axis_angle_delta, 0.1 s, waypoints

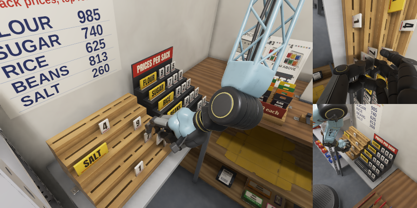R 572 -176 926, 61 -18 -77, 74 -22 64, 0, tips 0 7 165, 30 51 178, 0 28 179, -30 -25 119. Camera 456 196 1364, 29 -74 -61, -93 -37 1

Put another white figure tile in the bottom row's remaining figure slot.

position: -1.2 -3.6 1.9; rotation: 0.92 0.38 -0.09 0.1; thumb: 0.0 0.3 -0.3; index: 0.0 0.0 0.0; middle: 0.0 -0.3 -0.1; ring: 0.0 0.0 0.0
